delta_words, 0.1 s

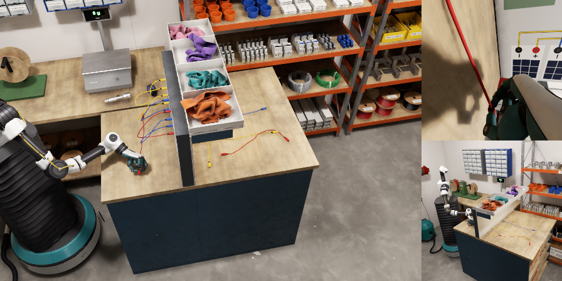R -424 1664 1315, 18 68 -71, 98 -6 18, 1, tips 17 35 106, 19 58 108, 7 44 67, -10 40 60, -21 40 54. Base. Camera 1691, -2 73 68, 100 3 0

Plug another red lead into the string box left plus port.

R left 14 up 58 away 1 tipnear 1 ccw 2 tipleft 1 close 1t503516490i503485489m500500497r500501497l500500499 B500500500
